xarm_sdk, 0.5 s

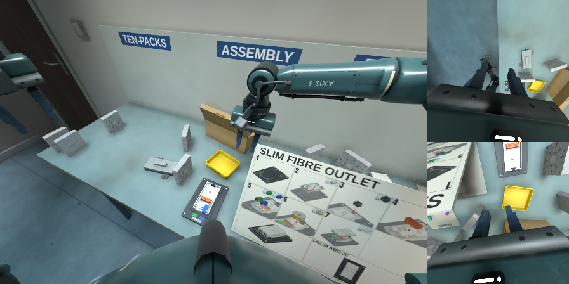R 464 -101 181, -1 6 -100, 35 93 5, 34. L 391 382 326, 1 -1 -100, 77 -64 1, 45. Base. Head 0 43. Camera 112 0 524, 73 0 -68, 0 -100 0
right.set_servo_cartesian([463.9, -101.3, 180.6, 177.2, -1.7, 159.4])
right.set_gripper_position(265)
left.set_servo_cartesian([391.4, 382.1, 325.9, 179.5, 0.1, 50.1])
left.set_gripper_position(346)
base.move(0.0, 0.0, 0.0)
head.move(-0.1, 43.0)

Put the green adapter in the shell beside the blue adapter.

right.set_servo_cartesian([476.1, -196.0, 157.1, 178.7, -4.2, 120.8])
left.set_servo_cartesian([391.4, 381.9, 325.5, 179.5, 0.1, 50.1])
base.move(0.1, 0.1, 0.0)
